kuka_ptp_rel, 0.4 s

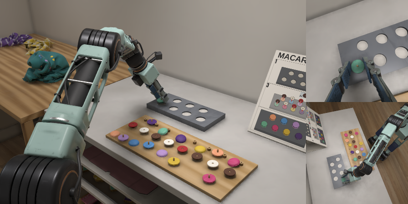R joints -15 62 9 51 -40 47 -120, 805 170 858, 51 -19 -84, -35 -94 0, 35. Torso joints 274. Camera -259 -383 1421, 78 43 -44, 47 -88 -3

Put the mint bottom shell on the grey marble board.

PTP_REL {A1 -0.13, A2 0.79, A3 -0.29, A4 0.07, A5 -0.25, A6 -0.78, A7 0.56}
GRIP(26.8)
